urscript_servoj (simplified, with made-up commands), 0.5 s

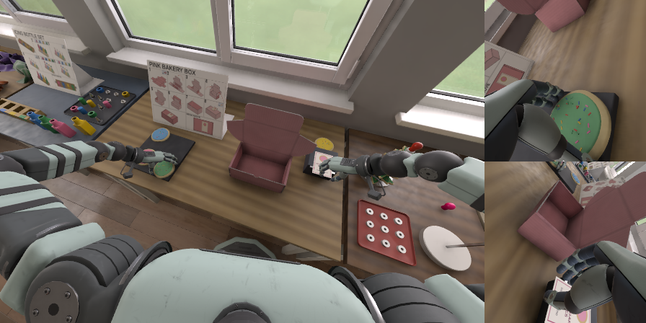R joints 138 71 26 117 31 -18 -106, 425 -270 132, 3 2 -100, 47 88 3, 26, tips 12 20 105, 18 58 105, 3 59 105, -11 59 102. L joints 116 68 18 85 8 -35 -110, 437 405 23, -5 -7 -100, -61 79 -3, 81, tips 13 17 100, 18 -93 102, 4 -96 103, -10 -93 100. Torso joints 685. Base. Head 7 58. Camera 121 8 664, 52 7 -85, 12 -99 0
right: servoj([2.4167, 1.2400, 0.4540, 2.0357, 0.5404, -0.3126, -1.8512])
right: rq_move(172)
right: set_thumb([0.012, 0.020, 0.105])
right: set_index([0.018, 0.058, 0.105])
right: set_middle([0.003, 0.059, 0.105])
right: set_ring([-0.011, 0.059, 0.102])
left: servoj([2.0270, 1.1900, 0.3150, 1.4919, 0.1414, -0.6193, -1.9111])
left: rq_move(0)
left: set_thumb([0.013, 0.017, 0.100])
left: set_index([0.018, -0.093, 0.102])
left: set_middle([0.004, -0.096, 0.103])
left: set_ring([-0.010, -0.093, 0.100])
set_torso([0.685])
set_base([0.000, 0.000, 0.0000])
set_head([0.1247, 1.0126])

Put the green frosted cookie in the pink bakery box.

right: servoj([2.4155, 1.2379, 0.4549, 2.0352, 0.5395, -0.3127, -1.8498])
right: rq_move(171)
right: set_thumb([0.013, 0.019, 0.104])
right: set_ring([-0.010, 0.059, 0.102])
left: servoj([2.0240, 1.1862, 0.3146, 1.4896, 0.1434, -0.6195, -1.9095])
left: rq_move(8)
left: set_thumb([0.013, 0.013, 0.102])
left: set_index([0.018, -0.088, 0.105])
left: set_middle([0.004, -0.089, 0.105])
left: set_ring([-0.010, -0.083, 0.102])
set_base([0.000, 0.000, -0.0001])
